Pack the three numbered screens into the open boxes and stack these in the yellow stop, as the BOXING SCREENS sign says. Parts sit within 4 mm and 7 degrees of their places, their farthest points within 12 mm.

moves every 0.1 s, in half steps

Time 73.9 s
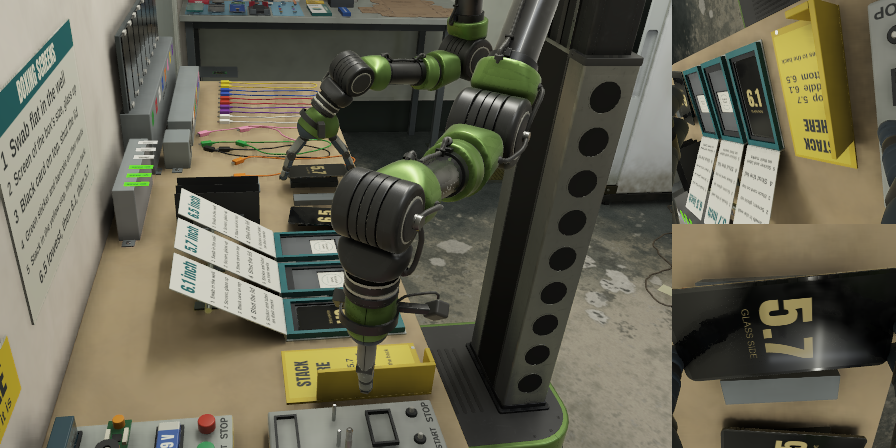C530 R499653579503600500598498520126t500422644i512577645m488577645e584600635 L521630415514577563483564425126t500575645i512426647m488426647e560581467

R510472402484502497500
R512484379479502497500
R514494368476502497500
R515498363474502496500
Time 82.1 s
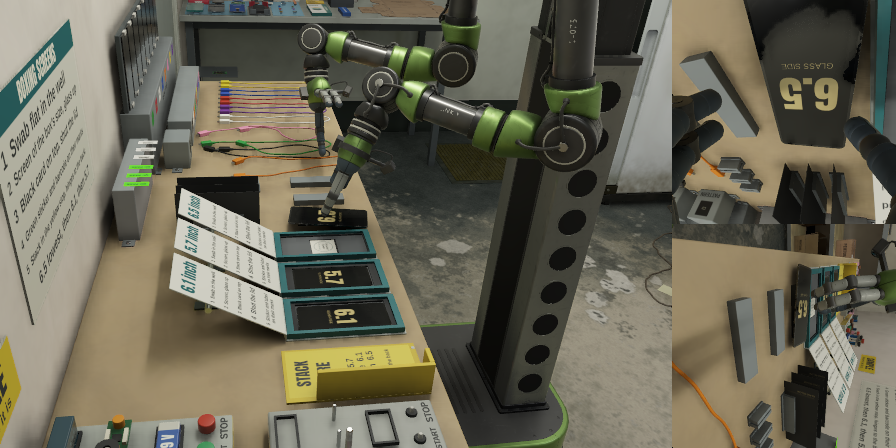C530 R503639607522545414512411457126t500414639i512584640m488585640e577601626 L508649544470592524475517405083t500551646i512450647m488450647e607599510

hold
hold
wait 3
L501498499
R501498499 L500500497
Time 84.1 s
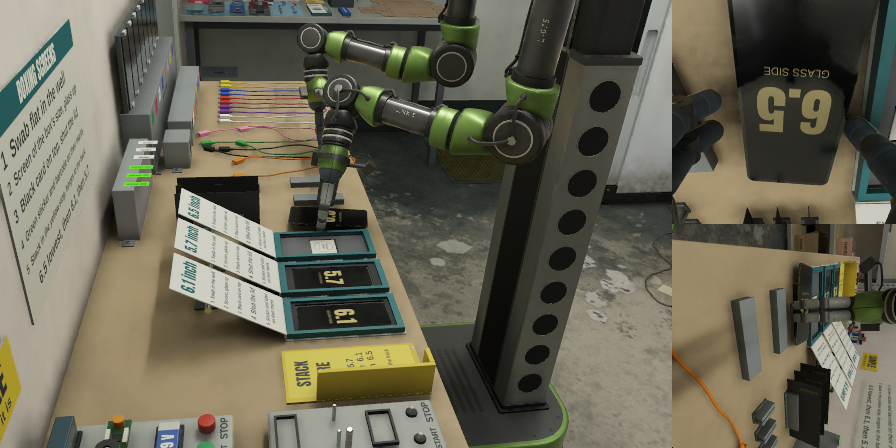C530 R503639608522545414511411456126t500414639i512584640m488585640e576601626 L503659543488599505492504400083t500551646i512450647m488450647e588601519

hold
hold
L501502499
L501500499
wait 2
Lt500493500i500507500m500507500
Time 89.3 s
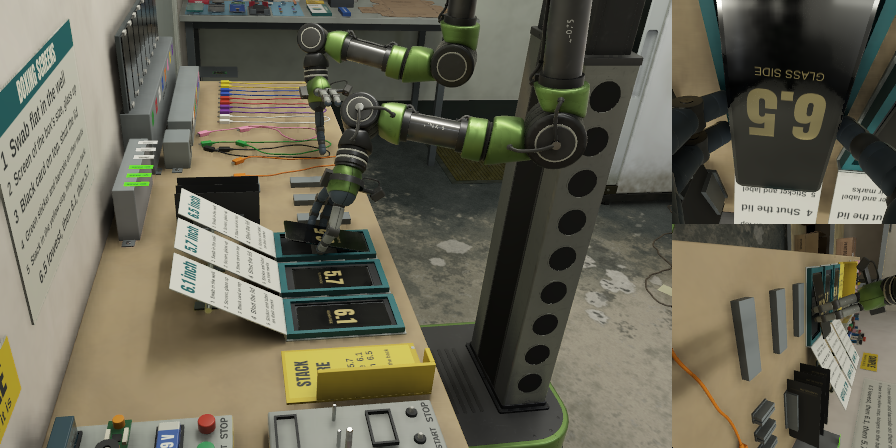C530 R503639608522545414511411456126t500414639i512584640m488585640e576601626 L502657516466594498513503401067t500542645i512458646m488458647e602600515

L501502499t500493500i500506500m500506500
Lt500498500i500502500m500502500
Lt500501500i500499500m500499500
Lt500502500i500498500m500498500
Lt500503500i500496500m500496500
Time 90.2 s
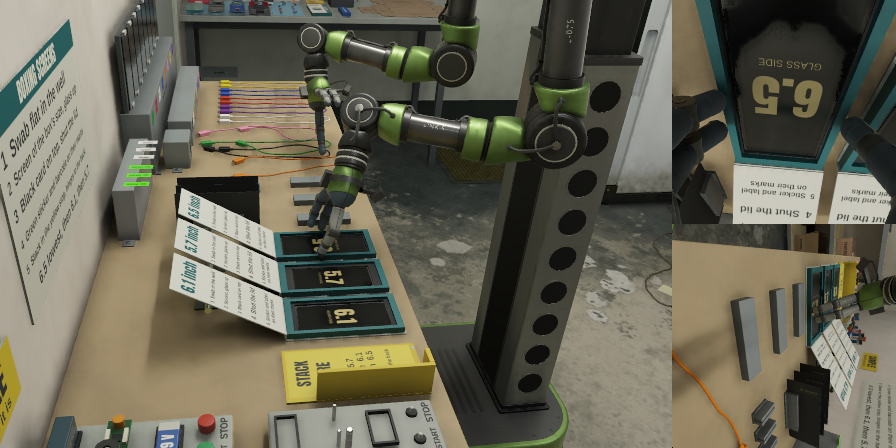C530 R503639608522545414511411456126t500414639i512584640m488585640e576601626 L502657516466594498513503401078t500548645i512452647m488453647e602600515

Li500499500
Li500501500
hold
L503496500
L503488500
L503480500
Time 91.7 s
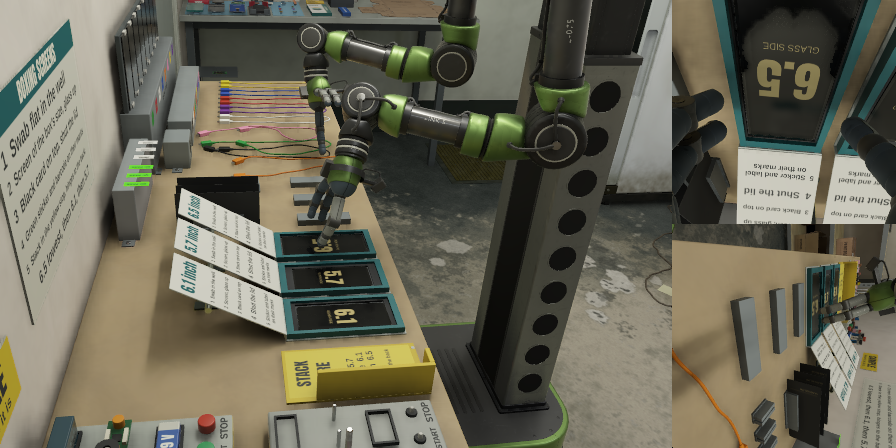C530 R503639608522545414511411456126t500414639i512584640m488585640e576601626 L502652516466594498513503401079t500548645i512452647m488453647e602600515

L486488509501500493500t500488500i500511500m500511500
L471476520501500484500t500488500i500511500m500511500
L459466528500498479500t500488500i500512500m500512500
L447458536501498472500t500488500i500512500m500512500
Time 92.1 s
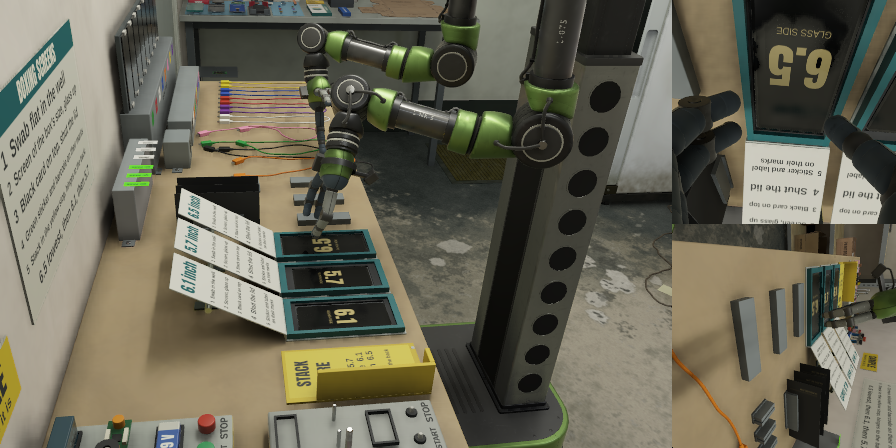C530 R503639608522545414511411456126t500414639i512584640m488585640e576601626 L499650518470596498513502401056t500537646i512463647m488463647e595601516

L440454540501498469500t500488500i500513500m500512500
L434452543501498469500t500488500i500513500m500513500
L432454546500498473500t500488500i500513500m500513500
L428458551500498482500t500497499i500503499m500503499
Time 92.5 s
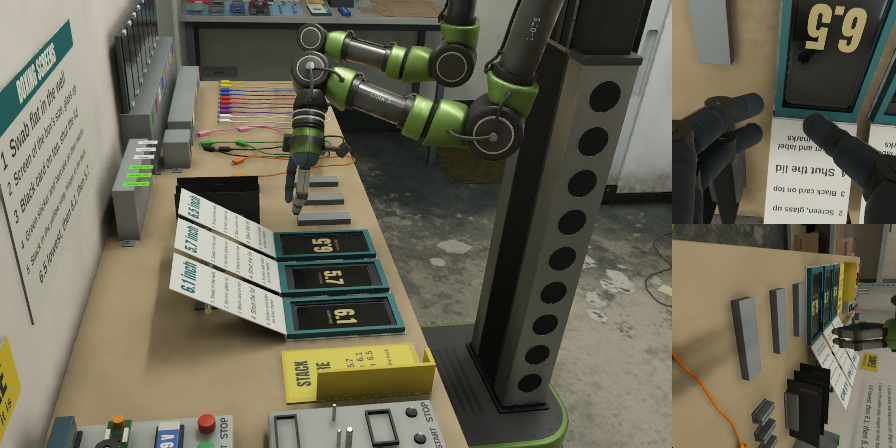C530 R503639608522545414511411456126t500414639i512584640m488585640e576601626 L490644524486599499514501401026t500522646i512478647m488478647e575600522

L421466555t500493498i500506498m500506498
L411474563497500503500t500498499i500502499m500502499
L402480568495500514500t500496499i500505499m500504499
L395486575494500524500t500494498i500505499m500505499
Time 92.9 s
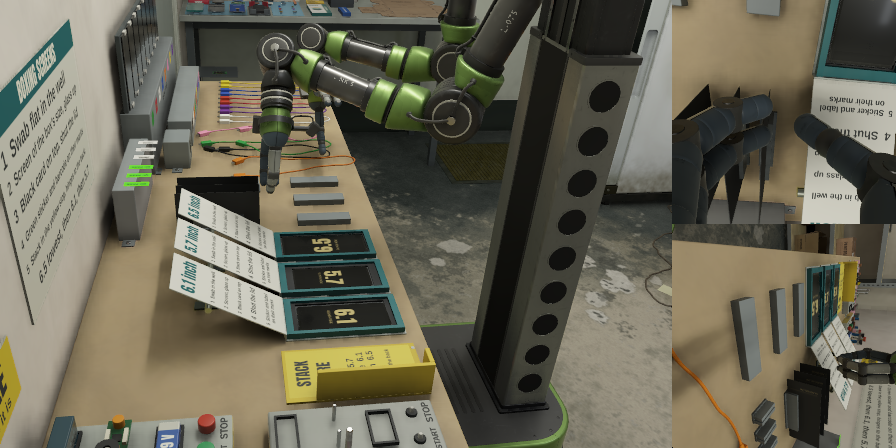C530 R503639608522545414511411456126t500414639i512584640m488585640e576601626 L474638534490599497515499401014t500515644i512484646m488484646e559595528

L390490578495500530500t500493498i500505499m500506499
L392492578495500533500t500502502i500499501m500500501
L399494574495500530500t500503502i500499501m500499501
L420494560496500526500t500505502i500498501m500497501
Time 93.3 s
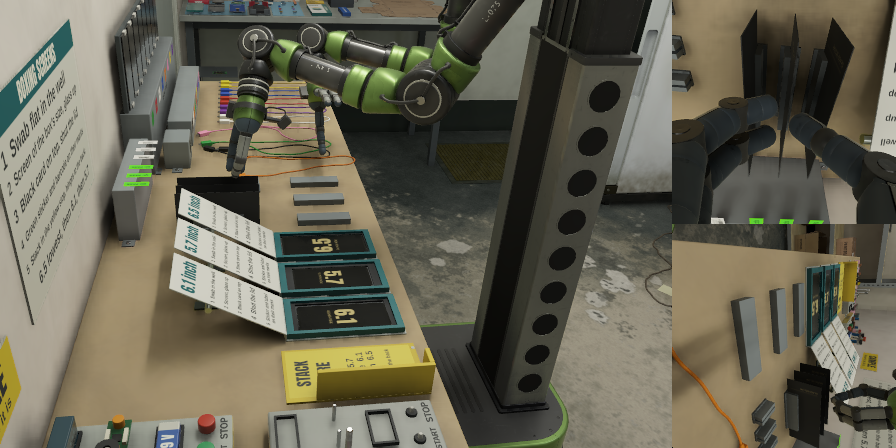C530 R503639608522545414511411456126t500414639i512584640m488585640e576601626 L458637545477597494515498401008t500512644i512487646m488488646e548589535

L443496543497500519500
L469496523499502513500
hold
L497498500
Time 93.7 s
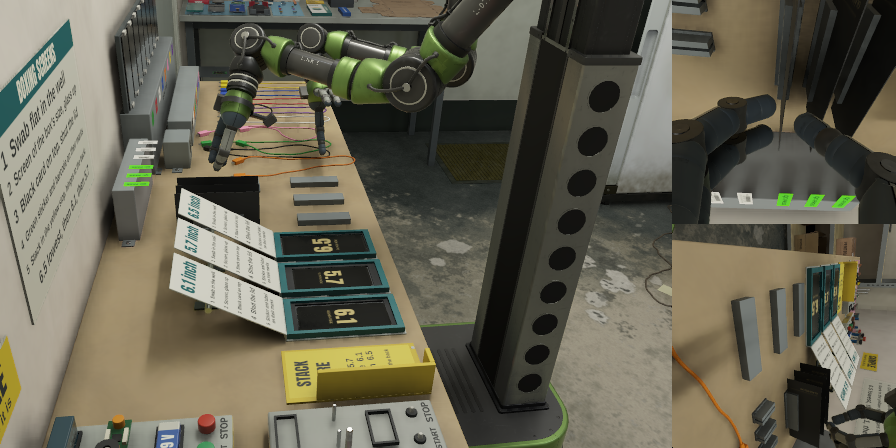C530 R503639608522545414511411456126t500414639i512584640m488585640e576601626 L448637552467594492515497401012t500516645i512486646m488486646e543586538

hold
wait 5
L503498497
hold
hold
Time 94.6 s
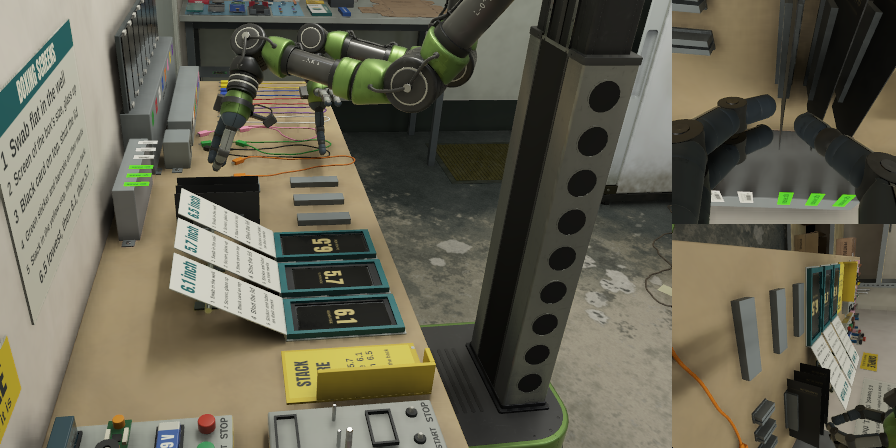C530 R503639608522545414511411456126t500414639i512584640m488585640e576601626 L448637551466594492515497401013t500516645i512486646m488486646e544586538

L503512497
L503524497
L503536497
L501540496
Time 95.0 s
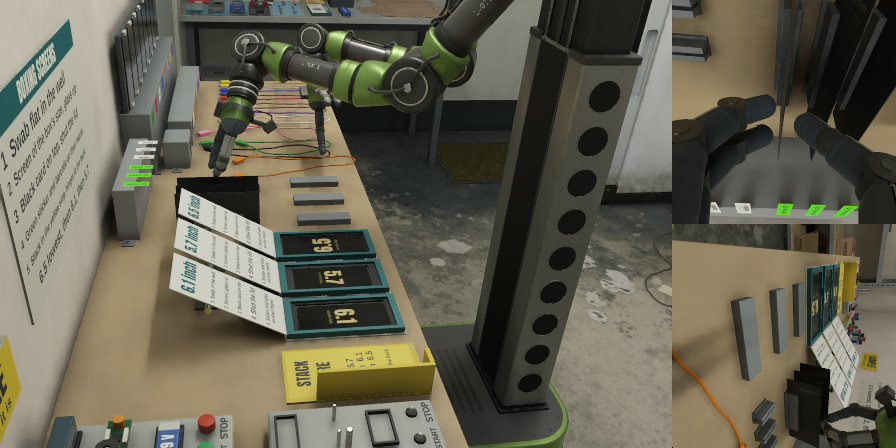C530 R503639608522545414511411456126t500414639i512584640m488585640e576601626 L448640551466594492515497401013t500516645i512486646m488486646e544586538

L500538497
L501532499
L503524500
L503514500500500500500
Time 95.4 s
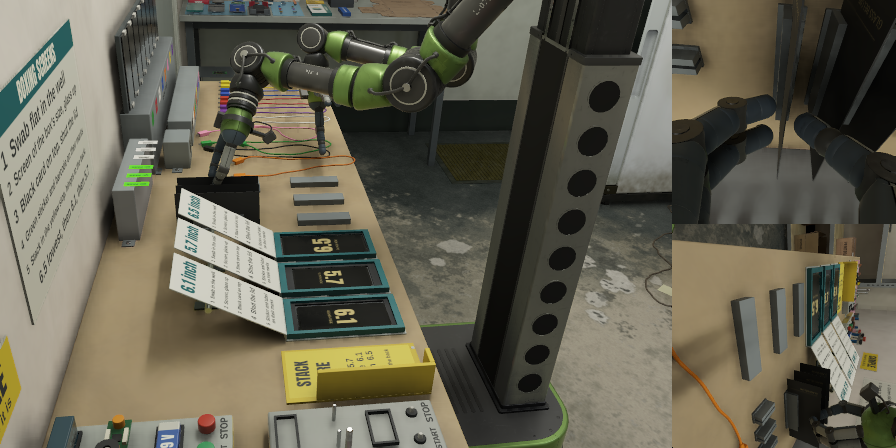C530 R503639608522545414511411456126t500414639i512584640m488585640e576601626 L448646551466594492515497401013t500516645i512486646m488486646e543586538

L503508500
hold
hold
hold
Lt500496500i500503500m500503500
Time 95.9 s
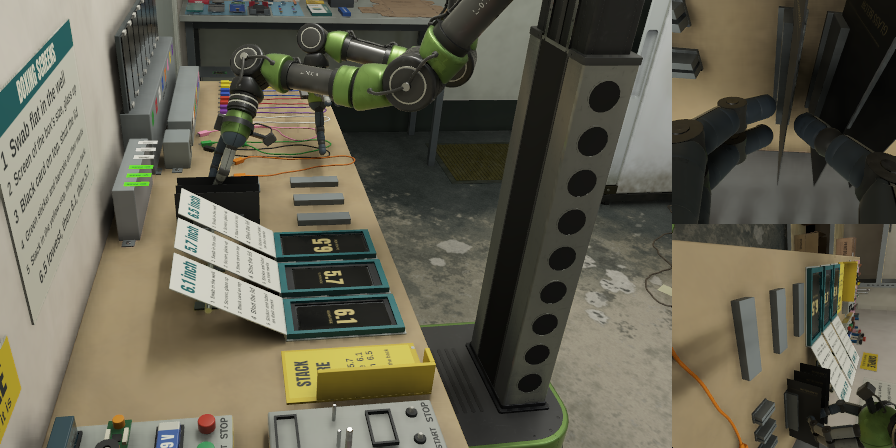C530 R503639608522545414511411456126t500414639i512584640m488585640e576601626 L448647551466594492515497401012t500516645i512486646m488486646e543586538

Li500504500m500504500
Lt500495500
Lt500495500i500504500m500504500
Lt500495500i500504500m500504500
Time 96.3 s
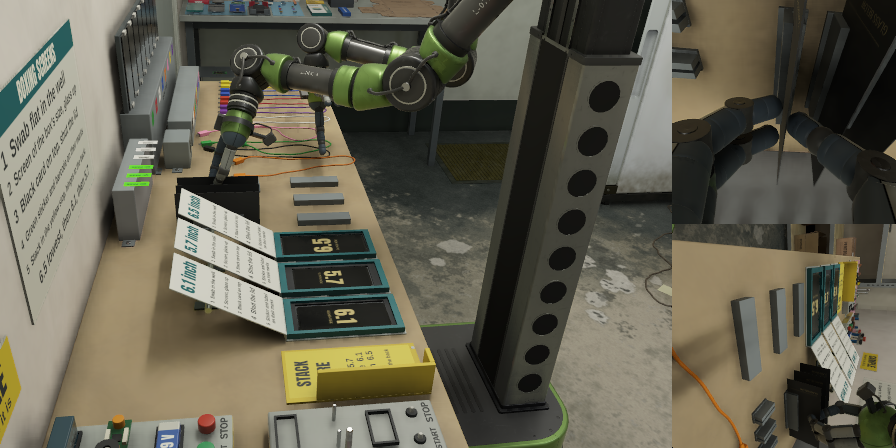C530 R503639608522545414511411456126t500414639i512584640m488585640e576601626 L448647551466594492515497401002t500509645i512491646m488490646e543586538

Lt500495500i500504500m500504500
Li500504500m500504500
Lt500499500i500501500m500501500
Lt500496498i500503499m500503499
L503498497t500493496i500505497m500505497
L503496497t500492495i500506497m500506497
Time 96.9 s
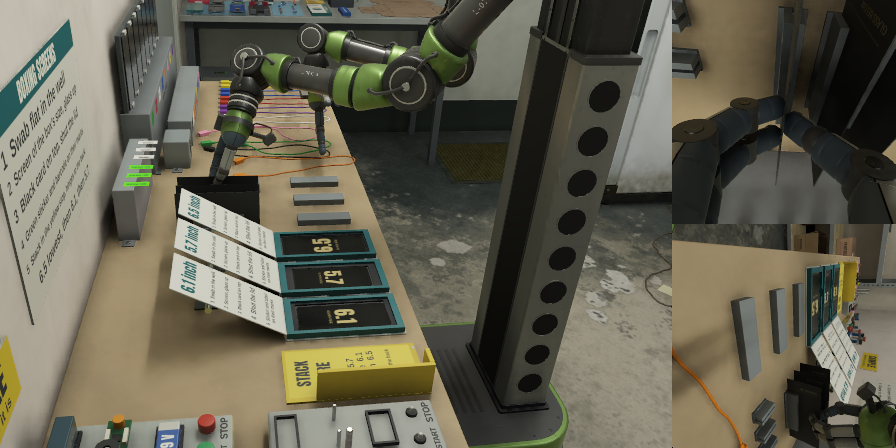C530 R503639608522545414511411456126t500414639i512584640m488585640e576601626 L448647551466594492515497401000t500507645i512493646m488493646e543586538

L504486498t500491496i500507497m500506497
L508474500t500492497
L521464500503500500500
L540462501
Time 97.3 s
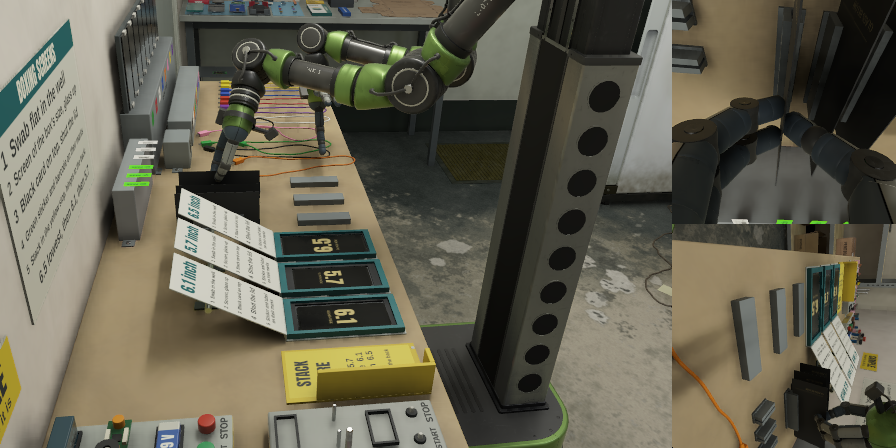C530 R503639608522545414511411456126t500414639i512584640m488585640e576601626 L449643551466594493515498401000t500506645i512493646m488493646e544586538

L571468502507500501500
L602480503511502502500
L628490504517502502500
L642496503517502502500
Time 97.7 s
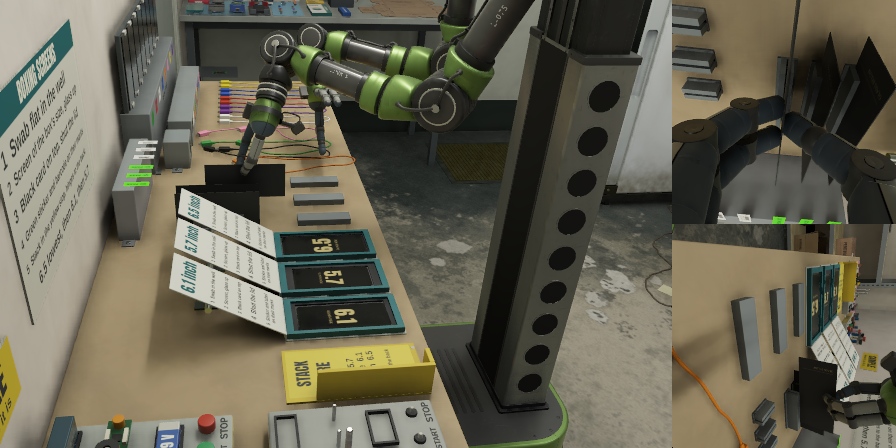C530 R503639608522545414511411456126t500414639i512584640m488585640e576601626 L465640553465594499514504401000t500506645i512493646m488493646e557593534

L646498502520502502500
L643500499520502502500
L631500483520502502500
L613502461521502503500
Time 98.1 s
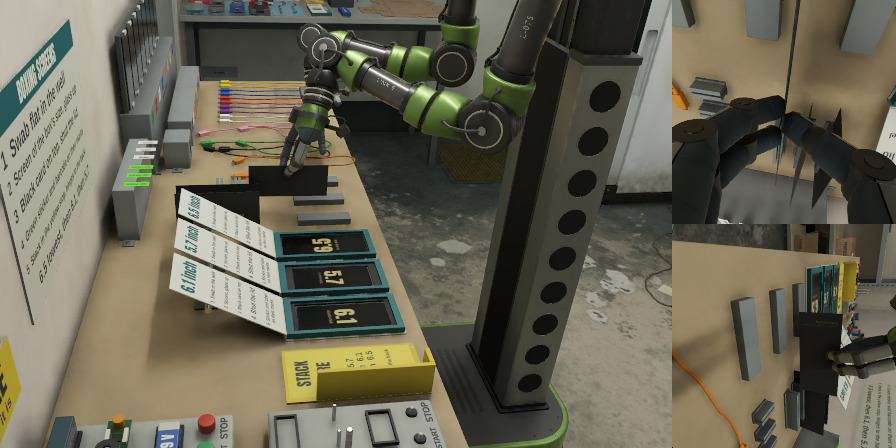C530 R503639608522545414511411456126t500414639i512584640m488585640e576601626 L487640552464593509513515402000t500506645i512493646m488493646e577600525

L588504429523502504500
L567506399526502504500
L547506376527502506500
L538506362529500504500
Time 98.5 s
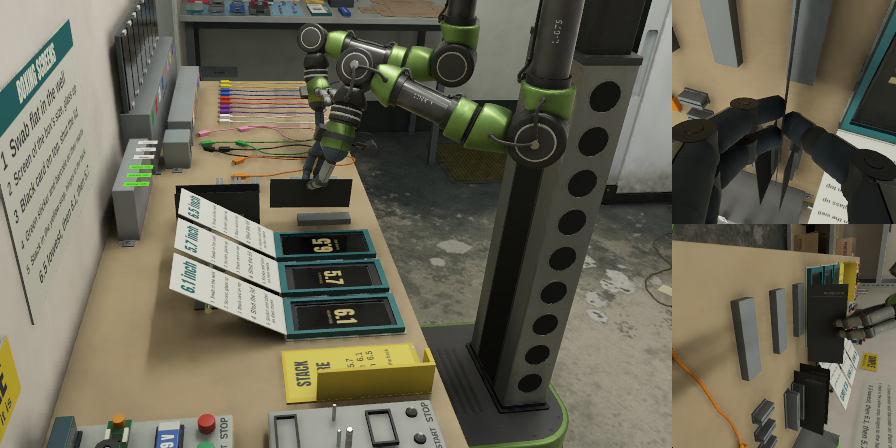C530 R503639608522545414511411456126t500414639i512584640m488585640e576601626 L497641540462590521511527404000t500506645i512493646m488493646e596601516

L532506357527500506500
L529506354527500506500
L529506354527500508500
L529506351527500508500
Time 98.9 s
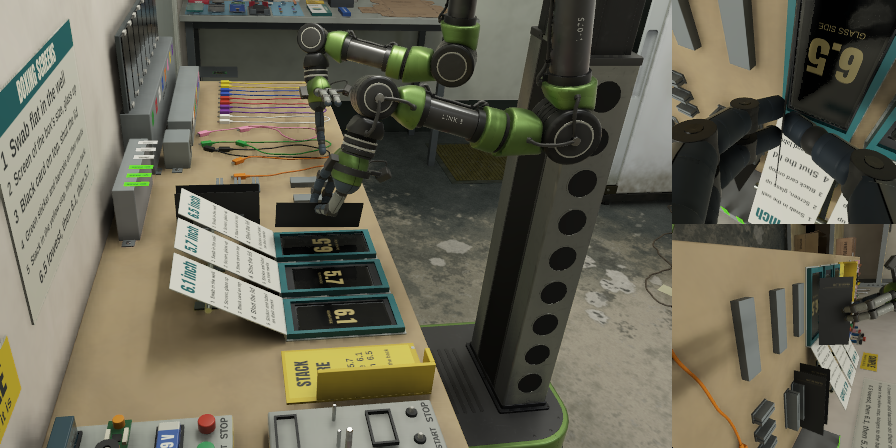C530 R503639608522545414511411456126t500414639i512584640m488585640e576601626 L502642515459583537509544411000t500506645i512493646m488493646e607599519

L529506351527500508500
L529506351527500506500
L529508351527500506500
L529508351527500506500
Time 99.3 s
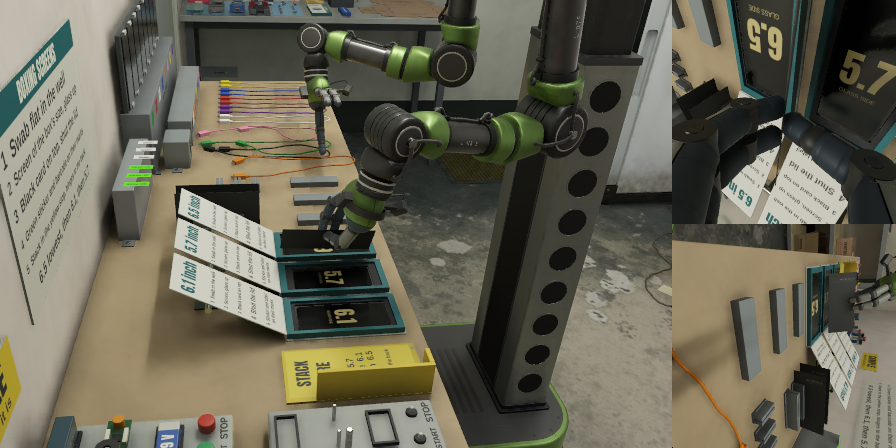C530 R503639608522545414511411456126t500414639i512584640m488585640e576601626 L506643495457576549507557418000t500506645i512493646m488493646e603600525

L529508351527500506500
L529508351527500506500
L530506355527500506500
L528506364524500506500
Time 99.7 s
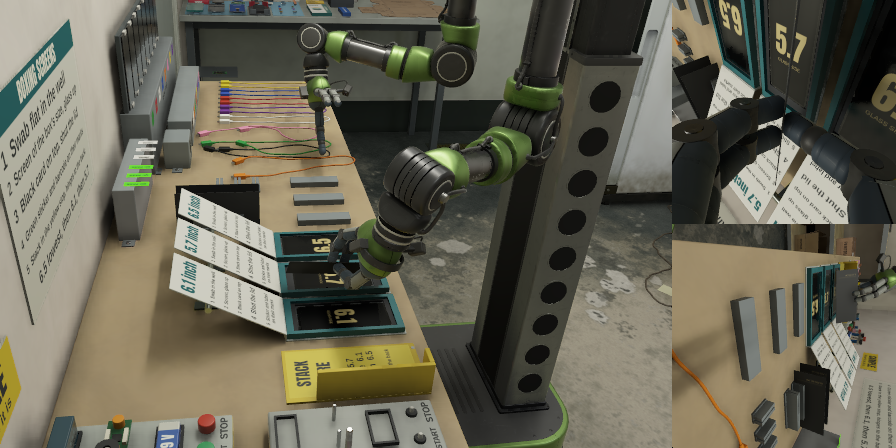C530 R503639608522545414511411456126t500414639i512584640m488585640e576601626 L511644469454564561505571429000t500506645i512493646m488493646e590601517

L522504391520500505500
L517502421513500504500
L510500456
hold
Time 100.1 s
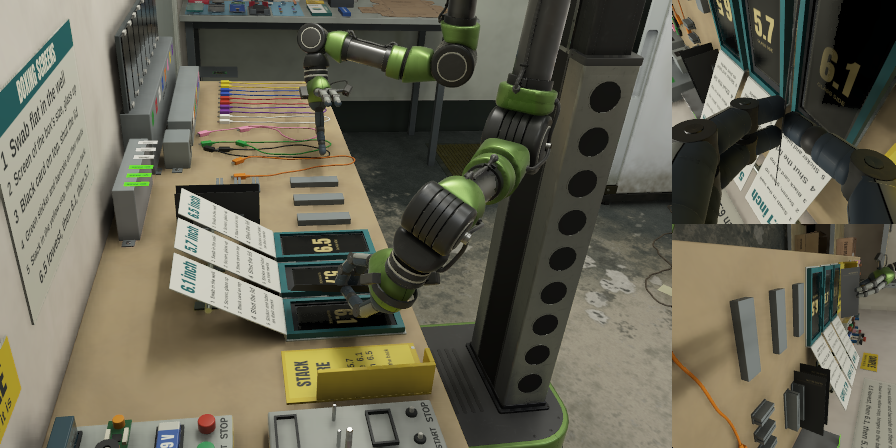C530 R503639608522545414511411456126t500414639i512584640m488585640e576601626 L514644457453558566503576435000t500506645i512493646m488493646e583600506

hold
L501498501500500500500
hold
hold
L499506504499496499500
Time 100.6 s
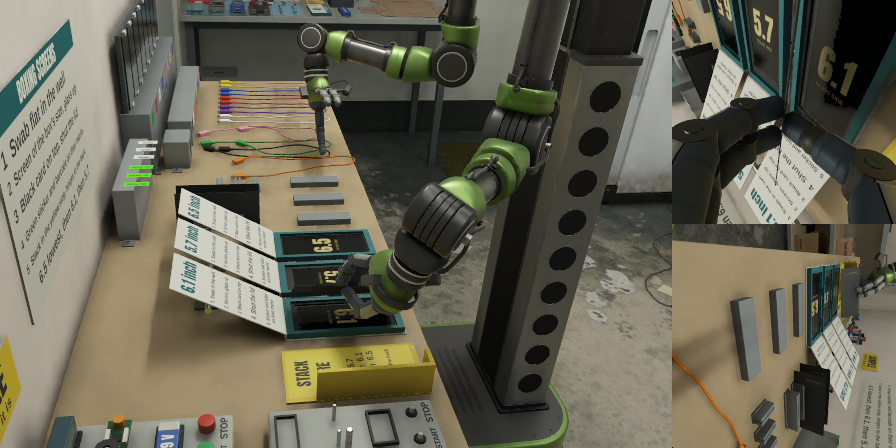C530 R503639608522545414511411456126t500414639i512584640m488585640e576601626 L514644456453558566503576435000t500506645i512493646m488493646e583600505

L499512507500494497500
L500520508
L500524506
L502524504
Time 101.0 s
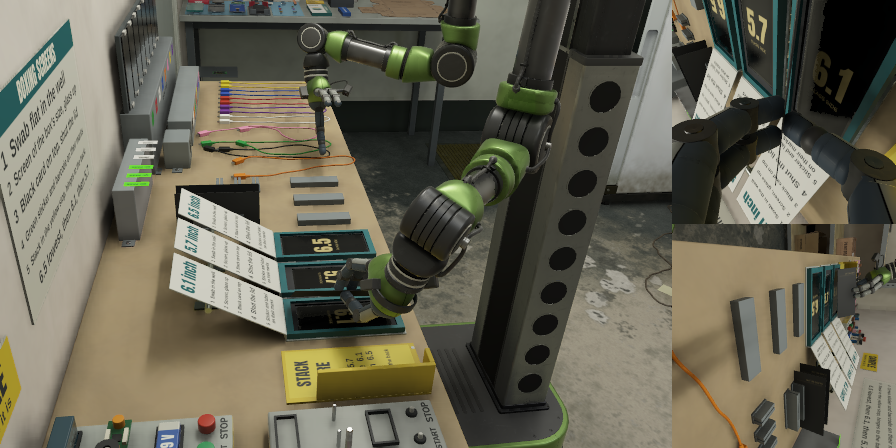C530 R503639608522545414511411456126t500414639i512584640m488585640e576601626 L514648457452559565506576435000t500506645i512493646m488493646e584600506

L501518501
L504512501499500499500
L506506503
L507502504
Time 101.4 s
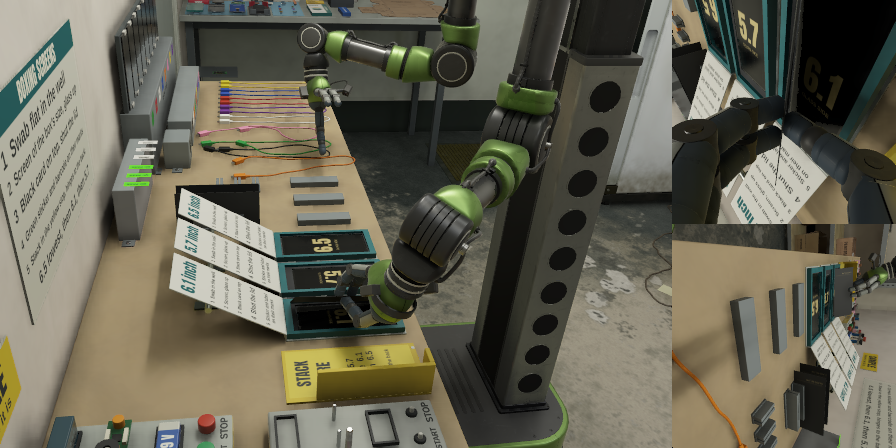C530 R503639608522545414511411456126t500414639i512584640m488585640e576601626 L514650457452559565506576435000t500506645i512493646m488493646e584600507

L506502505500500497500
L503502505501500496500
L500502506501500493500
L497502506
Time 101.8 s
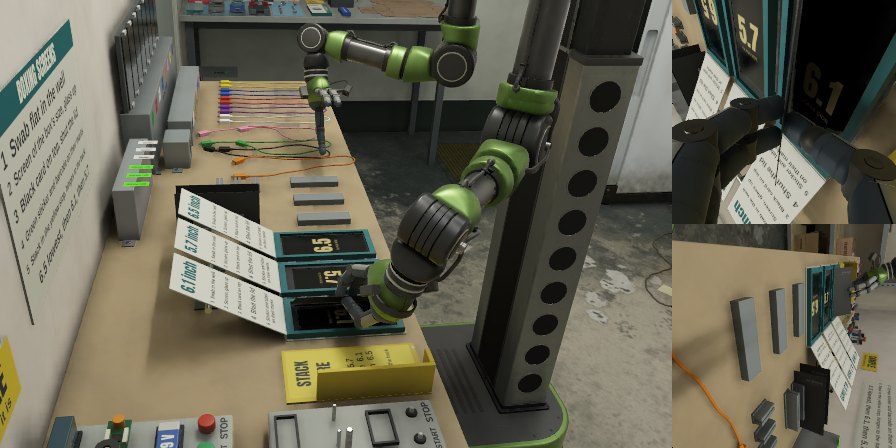C530 R503639608522545414511411456126t500414639i512584640m488585640e576601626 L514650458454560565508576435000t500506645i512493646m488493646e584600507

L498502509500500494500
L498502509501500496500
L499502510
L499500507
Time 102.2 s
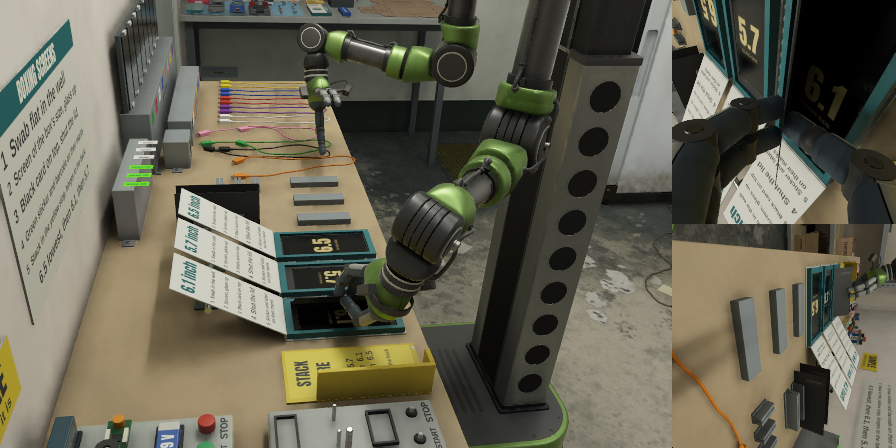C530 R503639608522545414511411456126t500414639i512584640m488585640e576601626 L514651459455561565510576436000t500506645i512493646m488493646e583600507

hold
hold
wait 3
L502498504
hold
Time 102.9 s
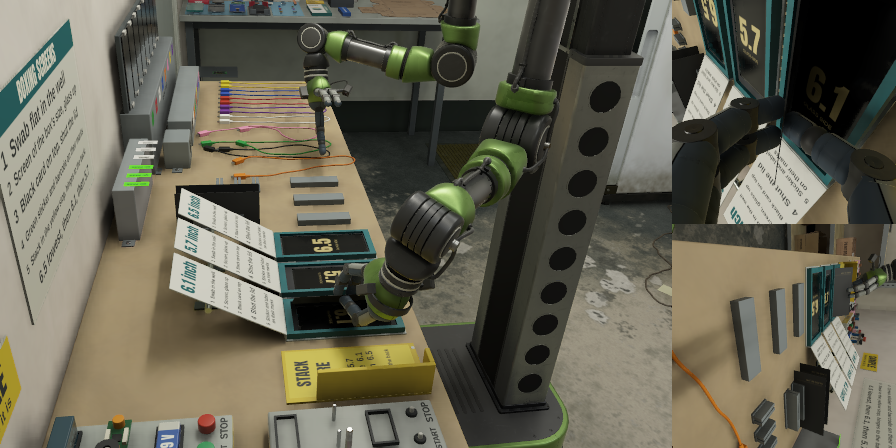C530 R503639608522545414511411456126t500414639i512584640m488585640e576601626 L513651459455561565510576436000t500506645i512493646m488493646e583600507

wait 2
Lt500494498i500505498m500505498
Lt500498499i500502499m500502499
Lt500501500i500499500m500499500
Lt500502500i500498500m500498500
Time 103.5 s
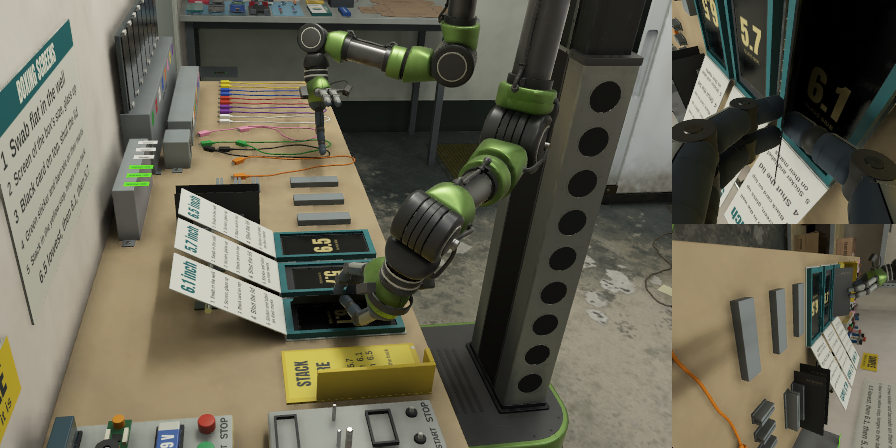C530 R503639608522545414511411456126t500414639i512584640m488585640e576601626 L513651460455561565510576436000t500507645i512492646m488492646e583600507

Lt500503500i500497500m500497500
Lt500504500i500496500m500496500
Lt500507500i500495500m500495500
hold
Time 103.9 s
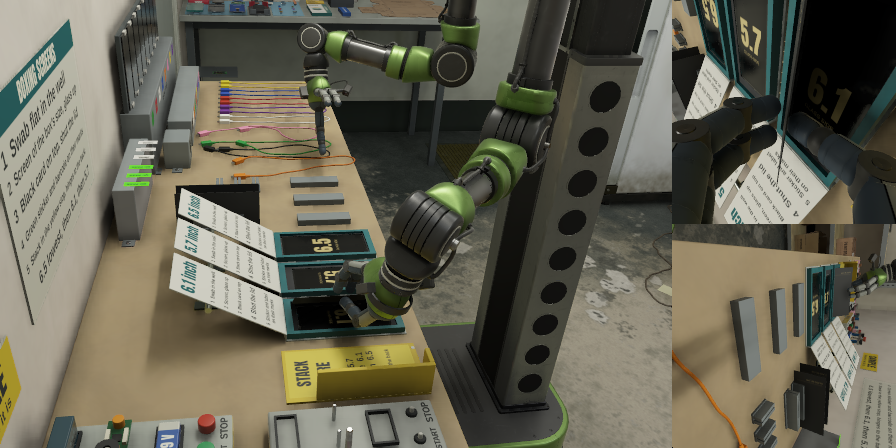C530 R503639608522545414511411456126t500414639i512584640m488585640e576601626 L513651460455561565510576436007t500512645i512488646m488488646e583600507

hold
hold
Li500499500
hold
hold
